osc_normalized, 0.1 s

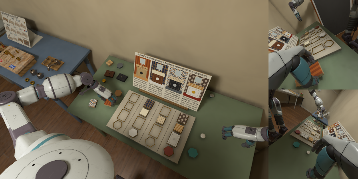R 566 -441 203, -1 -1 -100, 7 100 -1, 70, tips 22 12 153, 34 103 155, 9 103 154. L 510 381 64, 0 0 -100, -16 99 0, 50, tips 22 -23 153, 33 -93 154, 9 -93 154. Base. Camera 160 -197 1143, 41 35 -84, 49 -86 -13

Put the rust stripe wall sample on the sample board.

[0.000, 0.000, 0.000, 0.000, 0.000, 0.000, -0.19, 0.000, 0.000, 0.000, 0.000, 0.000, 0.000, 0.000, 0.000, 0.000, 0.085, -0.099, 0.006, -0.002, -0.002, -0.030, 0.41, 0.000, 0.000, 0.000, 0.000, 0.000, 0.000, 0.000, 0.000, 0.000, 0.000, 0.000, 0.000]
